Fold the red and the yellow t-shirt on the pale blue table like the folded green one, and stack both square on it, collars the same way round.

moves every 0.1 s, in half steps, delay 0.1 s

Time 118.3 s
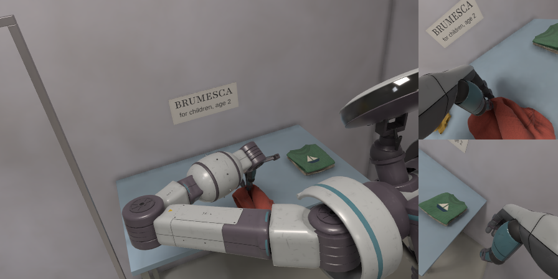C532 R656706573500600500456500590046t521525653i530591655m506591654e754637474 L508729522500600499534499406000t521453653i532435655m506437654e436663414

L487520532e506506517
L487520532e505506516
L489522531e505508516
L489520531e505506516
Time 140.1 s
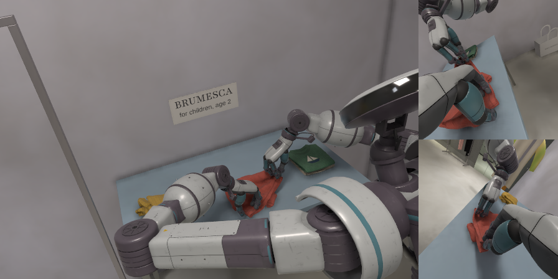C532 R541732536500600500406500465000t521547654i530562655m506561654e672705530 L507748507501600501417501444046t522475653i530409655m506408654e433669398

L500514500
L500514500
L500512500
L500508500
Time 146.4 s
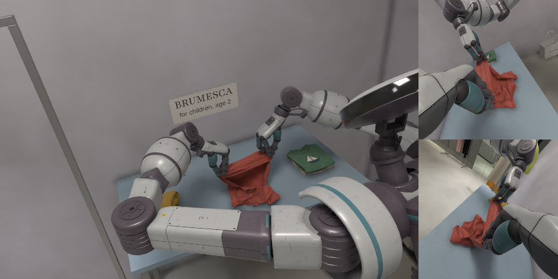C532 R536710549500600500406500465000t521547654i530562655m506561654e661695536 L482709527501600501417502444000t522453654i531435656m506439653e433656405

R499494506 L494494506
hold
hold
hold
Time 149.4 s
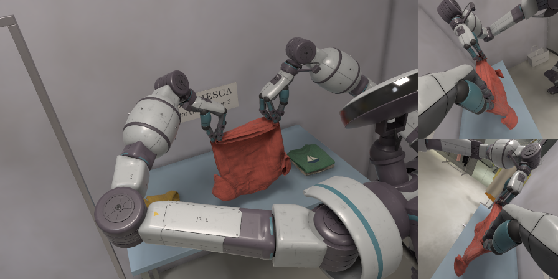C532 R540650519500600501406500465000t521547654i530562655m506561654e651663545 L486650501500600501412500452000t522453654i531435656m506439653e432635391

R509456480 L510456479
R506472487 L506474487
R502486496 L501486494
R500494500
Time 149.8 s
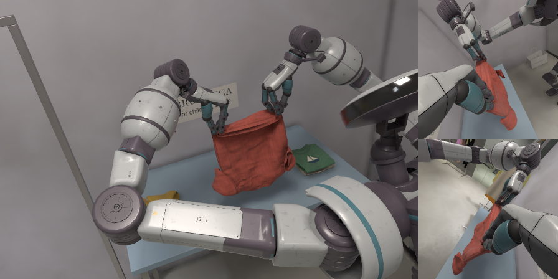C532 R542642515500600501406500465000t521547654i530562655m506561654e650659545 L488641497500600501412500452000t522453654i531435656m506439653e432633391

hold
hold
hold
hold
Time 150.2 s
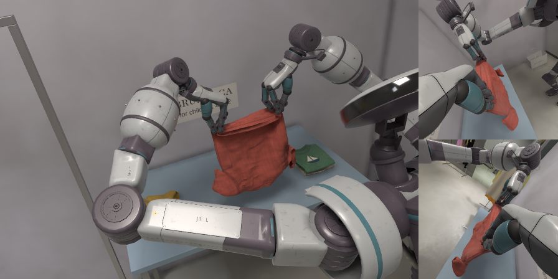C532 R542641515500600500406500465000t521547654i530562655m506561654e650659545 L488641497500600500412500452000t522453654i531435656m506439653e432633391

hold
hold
hold
hold
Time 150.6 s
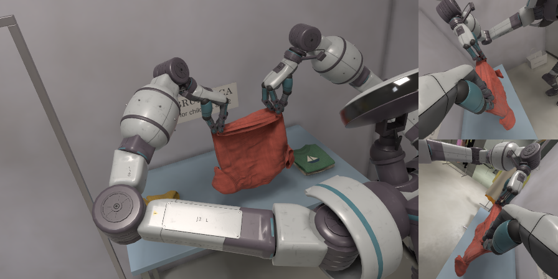C532 R542641515500600500406500465000t521547654i530562655m506561654e650659545 L488641497500600500412500452000t522453654i531435656m506439653e432633391

hold
hold
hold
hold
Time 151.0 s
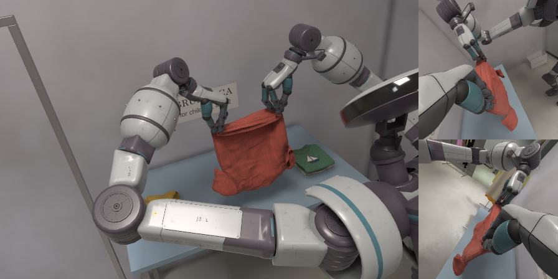C532 R542641515500600500406500465000t521547654i530562655m506561654e650659545 L488641497500600500412500452000t522453654i531435656m506439653e432633391

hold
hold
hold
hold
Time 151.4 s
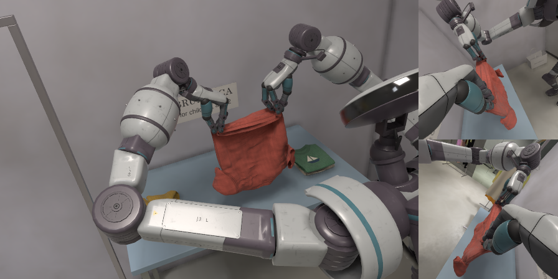C532 R542641515500600500406500465000t521547654i530562655m506561654e650659545 L488641497500600500412500452000t522453654i531435656m506439653e432633391

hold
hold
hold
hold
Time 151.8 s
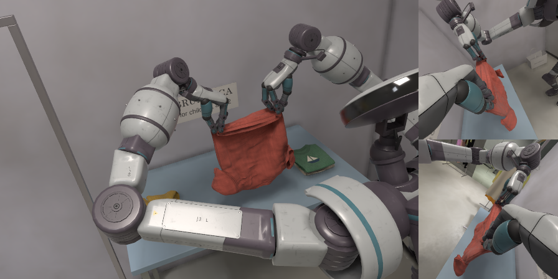C532 R542641515500600500406500465000t521547654i530562655m506561654e650659545 L488641497500600500412500452000t522453654i531435656m506439653e432633391

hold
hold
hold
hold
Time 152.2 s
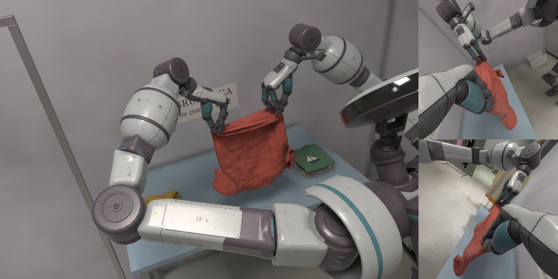C532 R542641515500600500406500465000t521547654i530562655m506561654e650659545 L488641497500600500412500452000t522453654i531435656m506439653e432633391

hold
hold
R503506491 L503506491
R509514480 L509512480
R513524468 L512522466
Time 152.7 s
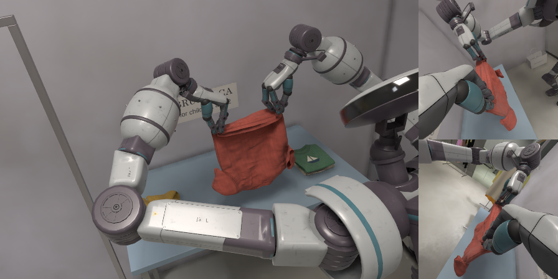C532 R542643513500600500406500465000t521547654i530562655m506561654e651660545 L488642495500600500412500452000t522453654i531435656m506439653e432633389

R514532462 L514532460
R512542464 L514544462
R509550473 L509550473e497516462
R503558491 L503556491e498512475
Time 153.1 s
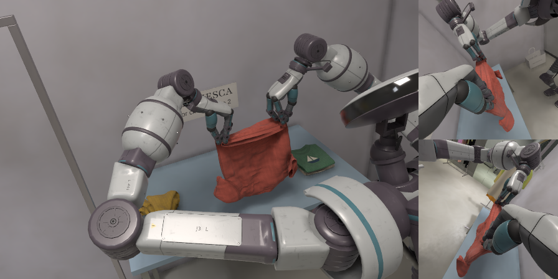C532 R545651506500600501406500465000t521547654i530562655m506561654e654665544 L491651488499600501412500452000t522453654i531435656m506439653e431637381

R498562508 L497562507
R492562522 L492564522
R491562530 L488564529
R488560534 L487558535
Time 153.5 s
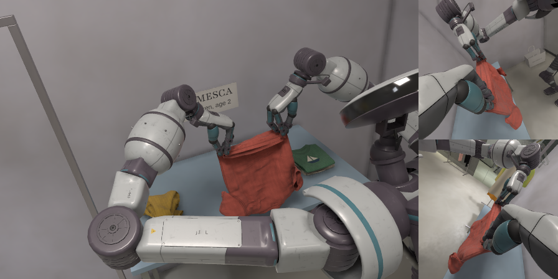C532 R544663510500600500406500465000t521547654i530562655m506561654e658673543 L490663491500600500412500452000t522453654i531435656m506439653e431641381

R488554536 L487554535
R486550540 L486548540
R484546546 L483546544e502504532
R483546551 L482546550
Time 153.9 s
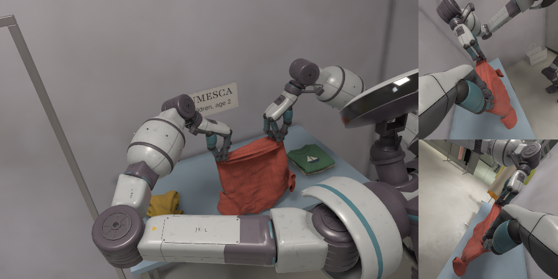C532 R541674518500600500406500465000t521547654i530562655m506561654e659680541 L487674499500600500412500452000t522453654i531435656m506439653e431644386

R483544551 L482544550
R483546551 L482546550
R482544550 L481544548
R483546547e499512498 L481544548
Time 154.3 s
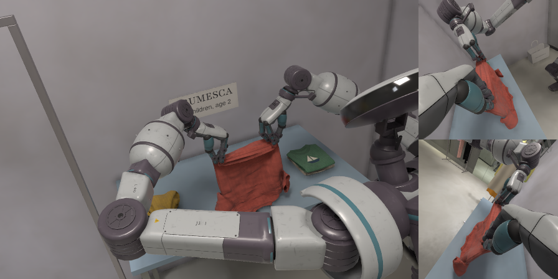C532 R537683528500600500406500465000t521547654i530562655m506561654e659684540 L483683510500600500412500452000t522453654i531435656m506439653e431647394

R483546547 L483546547e505508537
R484544549 L483546547
R485544548 L483544547
R484548546 L483548544
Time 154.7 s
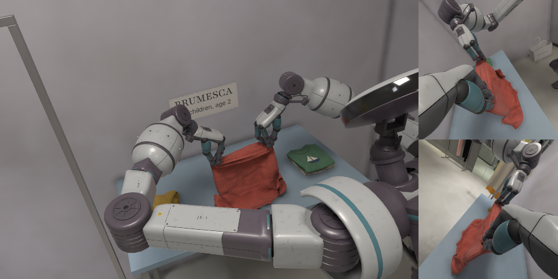C532 R534692538500600500406500465000t521547654i530562655m506561654e658687539 L479692519500600500412500452000t522453654i531435656m506439653e432649402

R483546547 L482546545
R483546547 L482544545
R485546548502502499500 L483546547
R485546548 L483546547e511512543
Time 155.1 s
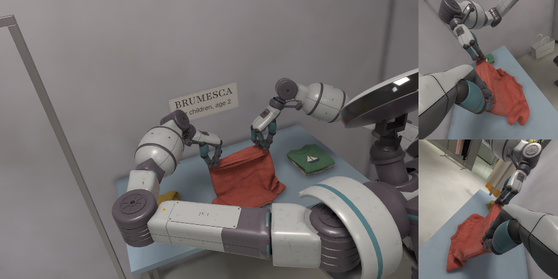C532 R530702547500600500406500465000t521547654i530562655m506561654e655690538 L476701529500600500412500452000t522453654i531435656m506439653e434654410

R483544547 L483546547
R483546547 L483544547
R483546547 L484546546
R485546548 L482546545
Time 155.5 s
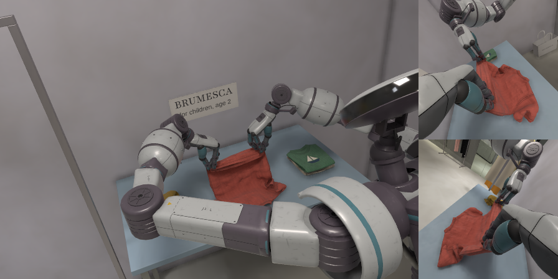C532 R526711557500600500406500466000t521547654i530562655m506561654e651693538 L472711539500600500412500452000t522453654i531435656m506439653e437657419

R485546548 L482548545
R485546548 L482546545e519516547
R484546546 L484548546e520516546
R484546546 L483546547e522516545
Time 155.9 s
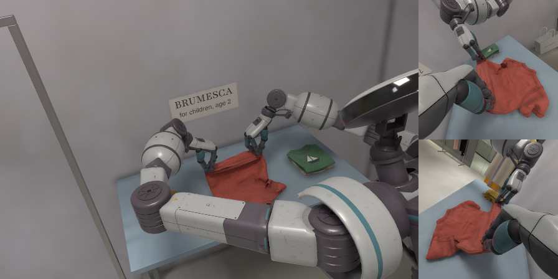C532 R523720566500600500406500466000t521547654i530562655m506561654e646695537 L468720548500600500412500452000t522453654i531435656m506439653e441661428

R484546546 L484548546
R483546547 L482546545
R483546547 L482546545
R483546547 L481544548499500503500
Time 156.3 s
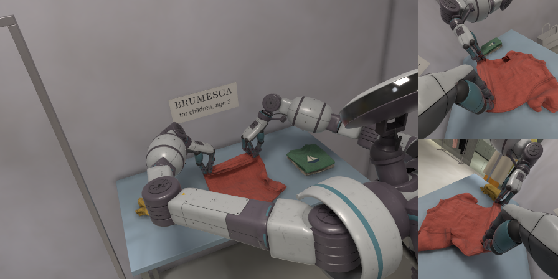C532 R519730576500600499406500466000t521547654i530562655m506561654e639697536 L465730558501600500412501452000t522453654i531435656m506439653e446666438

R484544549 L484544549
R485542550e460492500 L484542549
R485540550e458488501 L481540548
R482538550 L480540551
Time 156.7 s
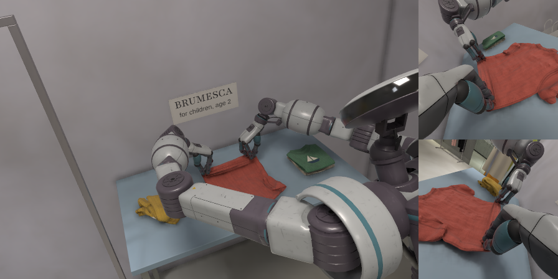C532 R516739586500600499406500466000t521547654i530562655m506561654e631696536 L461738568500600500412500453000t522453654i531435656m506439653e455671451

R482540550502500499500 L480540551
R483536547 L482536550
R485528543 L483530544
R490520533 L487522532
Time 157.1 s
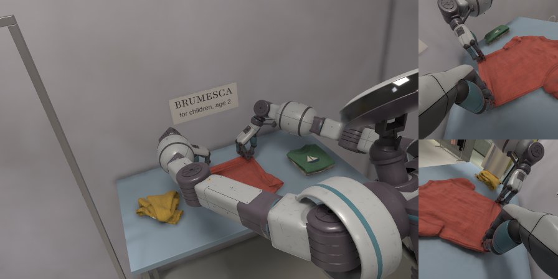C532 R512746596500600499406500465000t521547654i530562655m506561654e618693535 L458746577501600500412501452000t522453654i531435656m506439653e471675467

R494514520 L492512522
R497506509
hold
R500498500 L497500499
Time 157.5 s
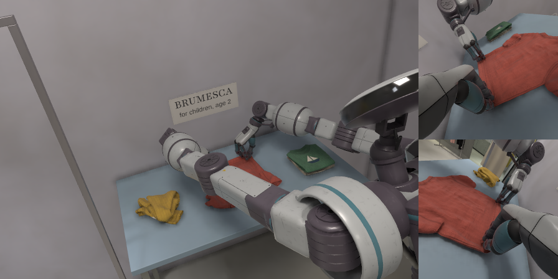C532 R511748599500600500406500466000t521547654i530562655m506561654e614692534 L457747580500600500412500452000t522452654i531435656m506439653e480675474

hold
hold
hold
R502500499 L501500497 B501500500
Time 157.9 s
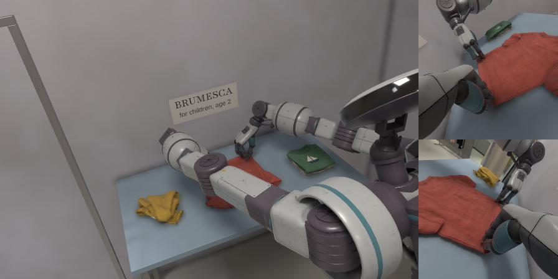C532 R511748598500600500406500466000t521547654i530562655m506561654e615692534 L457748580500600500412500452000t522452654i531435656m506439653e480675475

R503500493 L502500492 B503500500
R505500490 L503502486 B506500500
R507502486 L506502484 B509500500
R510502482 L509502480e447498455 B512500500
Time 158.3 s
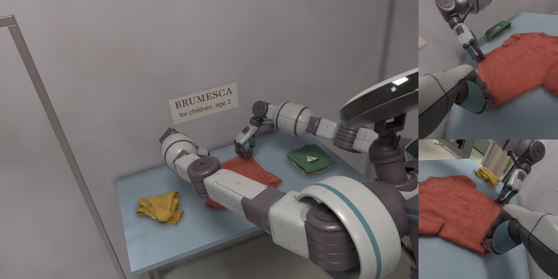C532 R511747598500600501406500466000t521547654i530562655m506561654e617694536 L457747580499600500412499452000t522452654i531435656m506439653e471675470

R511504476 L511502476 B513500500
R514502474 L511502474 B515500500
R515500471 L514500470 B515500500
R514498470 L514498470 B516500500
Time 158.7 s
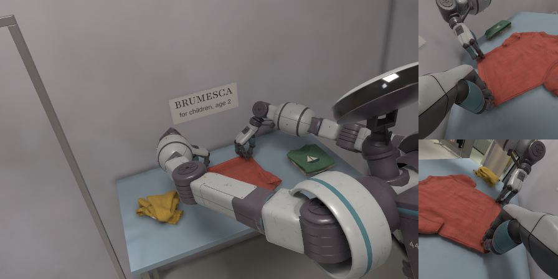C532 R511748598500600501406500466000t521547654i530562655m506561654e622698542 L457747580499600500412499452000t522452654i531435656m506439653e459675466

R515500471 L514502470 B516500501
R513500472e536510500 L514500470 B516500501
R513502472 L512500471 B515500500
R511500474 L511500474e475494469 B514500500
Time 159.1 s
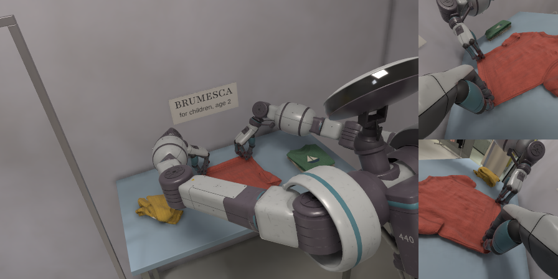C532 R511748598500600500406500465000t521547654i530562655m506561654e626700547 L456748580499600500412499452000t522452654i531435656m506439653e449675463

R512500478 L511500476 B513500500
R510500482 L509498480 B511500500
R507500486 L506500484 B508500500
R505500490 L504500488 B505500500
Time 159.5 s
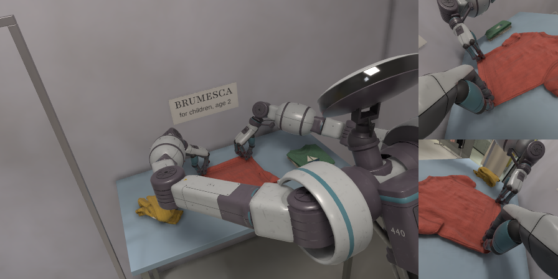C532 R511748598500600500406500465000t521547654i530562655m506561654e629702551 L456748580499600500412499452000t522452654i531435656m506439653e444674462

hold
hold
hold
hold
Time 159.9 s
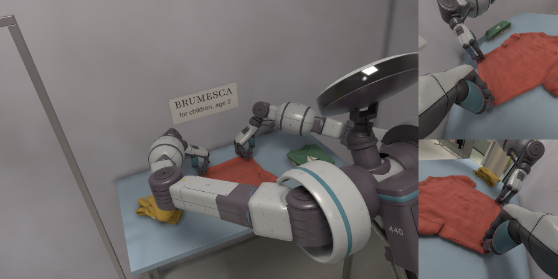C532 R511748598500600500406500465000t521547654i530562655m506561654e629703551 L457748579499600500412499452000t522452654i531435656m506439653e443675462

R500500500
hold
hold
R500498500
R499496503 L499496503
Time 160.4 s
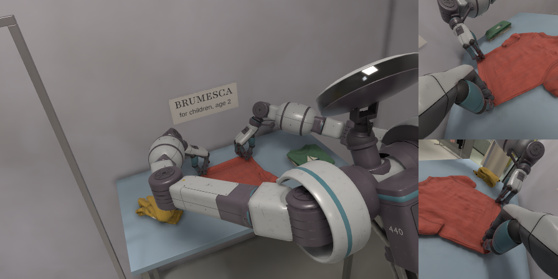C532 R511748598500600500406500465000t521547654i530562655m506561654e629703552 L457748579500600500412500452000t522452654i531435656m506439653e443675462

R497490507500502500500 L497490507500498500500
R496484512500504500500 L496484512500496500500
R494480516500504500500 L495480518500496500500
R491480520500506500500 L492480522500496500500
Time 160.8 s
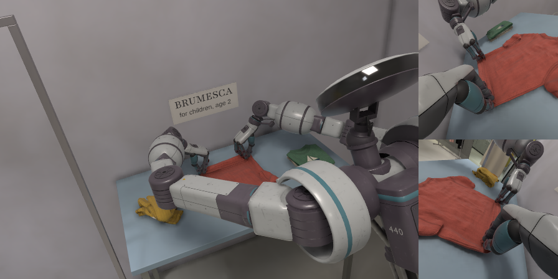C532 R510745600500600500406500467000t521547654i530562655m506561654e627701552 L456745581500600500413500451000t522452654i531435656m506439653e444674463

R490482525500506500500 L490482525500494500500
R488488529500508500500 L487490528501492502500
R486496530502508499500 L487498532501492502500
R486504530502508499500 L486504533500494500500
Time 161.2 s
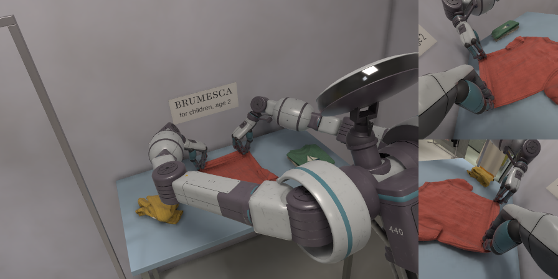C532 R508742605500600499404500471000t521547654i530562655m506561654e623698553 L454742586500600500415500447000t522452654i531435656m506439653e447673468

R486504533500506500500 L486506533500494500500
R487508532500506500500 L486508530501494502500
R488510529503506501500 L487510528499494503500
R491516523503506501500 L488514522499494503500
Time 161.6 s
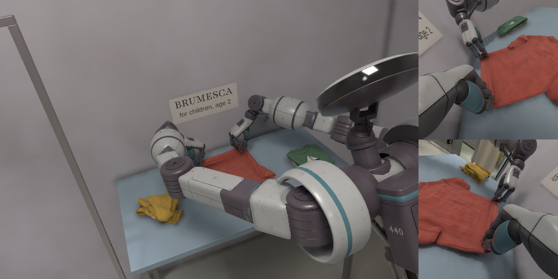C532 R505744611501600499403500475000t521547654i530562655m506561654e617696553 L451744593500600500418500443000t522452654i531435656m506439653e454674476

R492518517500506500500 L491518520501494502500
R497518514 L493518514
R498514511 L495514508500498500500
R499506506503502501500
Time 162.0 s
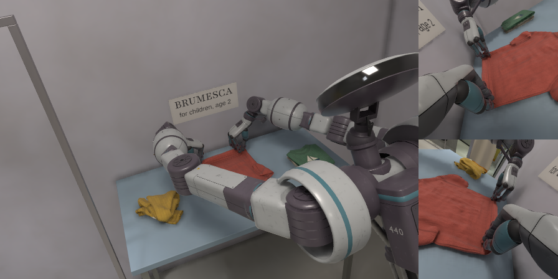C532 R504747615500600499402500478000t521547654i530562655m506561654e613696552 L450747597500600500419500441000t522452654i531435656m506439653e458676480

R498502501
hold
hold
L498500501
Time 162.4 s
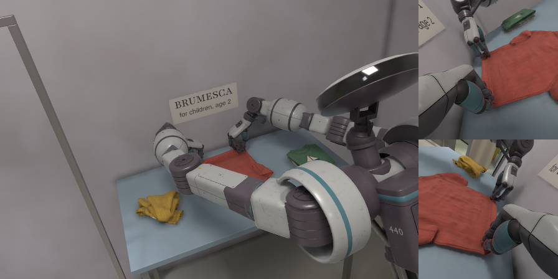C532 R504748615500600500402500479000t521547654i530562655m506561654e614696552 L450747597500600500420500441000t522452654i531435656m506439653e458676480

Ri499478490m501491495 Lt504463484i497526488m500507496
R503498501t503521491i500491496m500500498 L498498501t502476490i498514494m500499498
R503496501t501497498i500512501m500518501 L497498499t500503498i499492499m500482501
R503496501t501478500i500522500m500525502 L496496498t499523500i499479500m500476501
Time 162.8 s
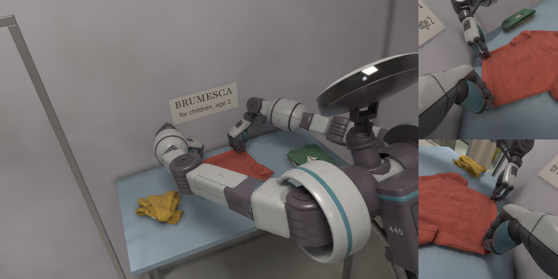C532 R504747615500600500402500479000t521548653i530563655m506563654e614696552 L449747597500600500420500441000t521451654i531433656m506437653e458676480

R503496501t501474501i499525500m501521500 L496496498t501527500i499475498
R504496502i500520499m500517500 L496496498t500523500m500484501
R504496502t500492500i500511499m500508499 L497498499t500508499i500491499
R504496502i500504500 L497498499t500501500i500498500
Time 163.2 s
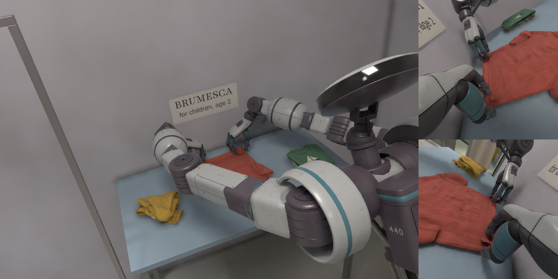C532 R504747615500600500402500479044t521524653i530589655m506589654e615696552 L448746596500600500420500441045t521476653i529409654m506412654e458675480

R503496501t500501500m500501500 L497496499e497490499
R503496501 L497496499
R503496501 L497496499
R504496502 L497496499
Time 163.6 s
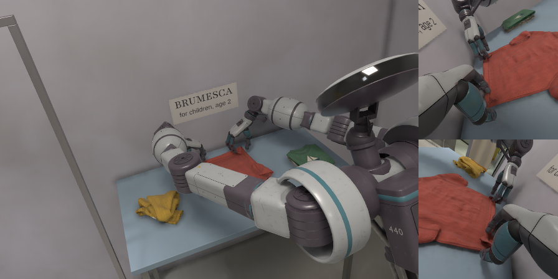C532 R505746615500600500402500479046t521525653i530591655m506591654e615696553 L448746596499600500420499441047t521476653i530408654m506409655e458674480

R504496502 L497496499
R504496502 L496496498
R503496501
L497498499
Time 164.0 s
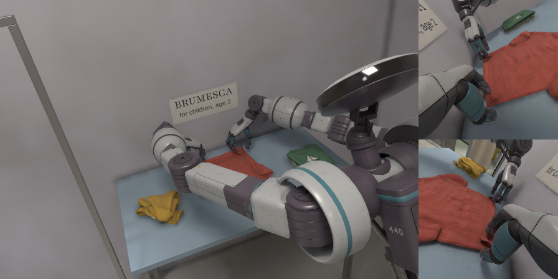C532 R506745616500600500402500479046t521525653i530591655m506591654e616696553 L447745596499600500420499441047t521476653i530408654m506409655e457674479

hold
R500500500
hold
R500498500 L500498500
R501488497500502500500 L501488497500496500500
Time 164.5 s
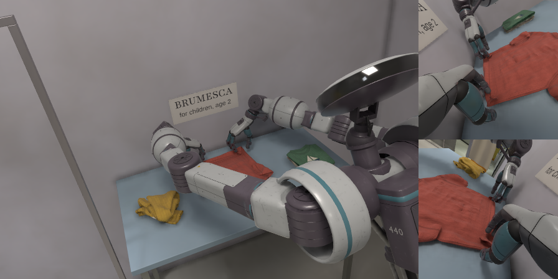C532 R506745616500600500402500479046t521525653i530591655m506591654e616696553 L447745596500600500420500441047t521476653i530408654m506409655e457674480

R501476494500506500500e516490506 L501476494500494500500
R502460489500510500500e527488509 L502460489500490500500
R505450485500514500500 L505450485500486500500
R512456478500522500500 L509456477500478500500
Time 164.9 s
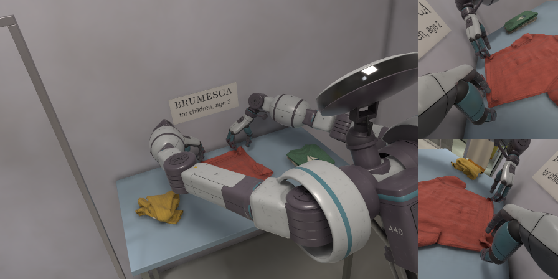C532 R506739614500600500401500484046t521525653i530591655m506591654e621694554 L448739595499600500423499436047t521476653i530408654m506409655e451670473

R514466470498526501500 L515466469502472499500
R520476461498530501500 L521476458502470499500
R521480455500530500500 L526480452502470499500e443470415
R527484449500532500500 L529482445502468499500e447464415
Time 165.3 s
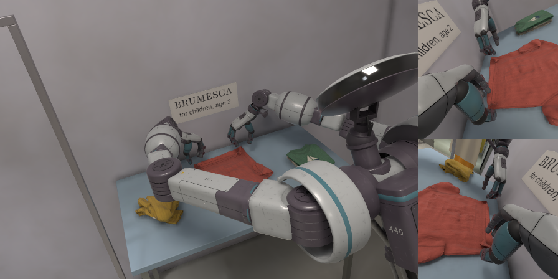C532 R510732608500600500400500503046t521525653i530591655m506591654e634696554 L451733588499600500436499423047t521476653i530408654m506409655e439665457

R529484445500532500500 L533484441502468499500e453462416
R533490441498532501500 L537490436499468498500e461466421
R532490439498532501500 L539490435501468497500e467464431
R530494440498532501500 L537492436501468497500
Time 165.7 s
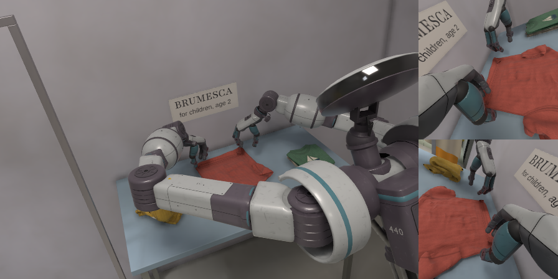C532 R516730597500600500403500526046t521525653i530591655m506591654e647699553 L458730576499600500456499410047t521476653i530408654m506409655e430657441

R529494441500530500500 L536494438500470500500
R526496445500530500500 L534496442500470500500
R525500450500532500500e531508492 L533500445499470498500
R522506453500532500500e526510493 L533508448499472498500e488486460
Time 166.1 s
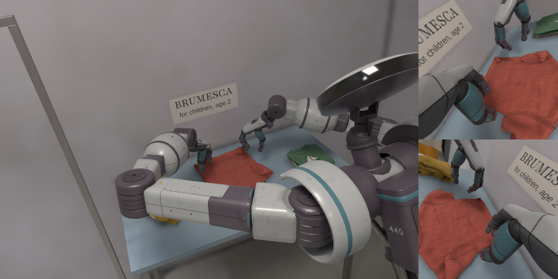C532 R522729585499600501411499546046t521525653i530591655m506591654e656702550 L465729563499600500476500403047t521476653i530408654m506409655e426652430

R522512453500532500500 L532510451500474500500e491492468
R522520453499532498500 L532516451500474500500e492500469
R523524454499532498500 L532520451502474499500
R520526454500530500500 L532526453502474499500
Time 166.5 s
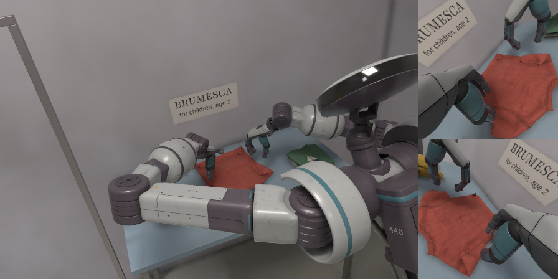C532 R527731575499600501425499566046t521525653i530591655m506591654e660706548 L472731553499600501495501400047t521476653i530408654m506409655e424652423

R518530455500530500500 L532532453500476500500
R517530460502528499500 L531530459500478500500
R514528467502526499500 L527528464500480500500
R510524475502520499500 L520522473500484500500e500512496
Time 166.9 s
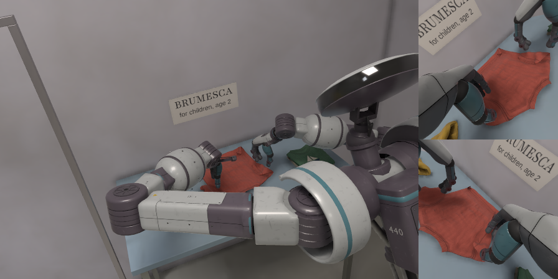C532 R531737567499600501440498580046t521525653i530591655m506591654e660712544 L478737544499600502512502401047t521476653i530408654m506409655e424657419

R505516482500512500500 L514516481500490500500e501502502
R503508491500506500500 L506508491
hold
hold
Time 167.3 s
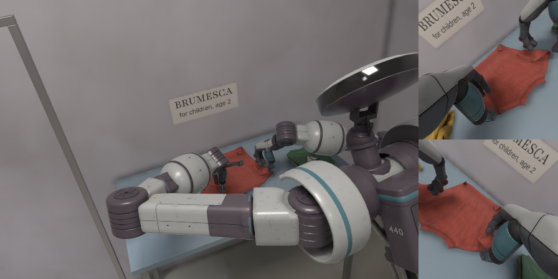C532 R532740564499600502447498585046t521525653i530591655m506591654e660714543 L480740540499600502518502402047t521476653i530408654m506409655e424657419

hold
R491502501499498498500
R482502502499496498500
R471502502499492498500
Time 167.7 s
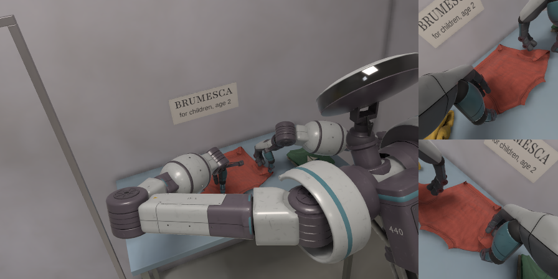C532 R530740564500600501446499584046t521525653i530591655m506591654e658714543 L480740540499600502518502402047t521476653i530408654m506409655e424657419

R464504504500490500500
R462510503500488500500e474496507 L500500500
R463514502497486499500
R473516503497488499500
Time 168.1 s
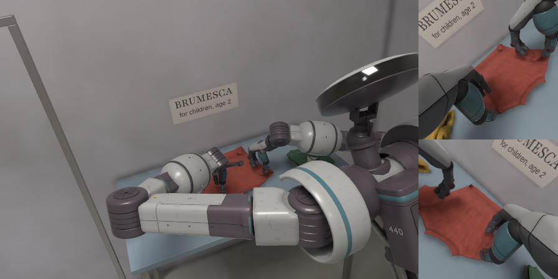C532 R523742564500600500439500579046t521525653i530591655m506591654e653714545 L480740540499600502518502402047t521476653i530408654m506409655e424657419

R484518501500490500500
R492526498
R496528498
R499526498
